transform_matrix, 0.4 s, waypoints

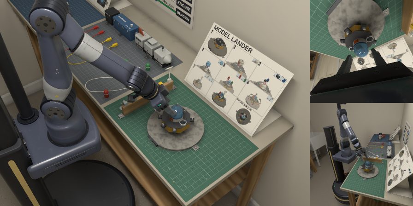R 430 -170 142, 56 -13 -82, 21 98 -1, 60. Base. Camera -36 -890 1096, 33 59 -74, 87 -49 -1
matrix: -0.801 0.207 0.561 0.430 0.165 0.978 -0.125 -0.170 -0.575 -0.008 -0.818 0.142; gripper: 0.060
base: 0.000 0.000 0.000

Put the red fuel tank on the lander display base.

matrix: -0.868 -0.092 0.489 0.411 -0.120 0.992 -0.026 -0.102 -0.483 -0.081 -0.872 0.152
base: 0.001 0.000 0.000
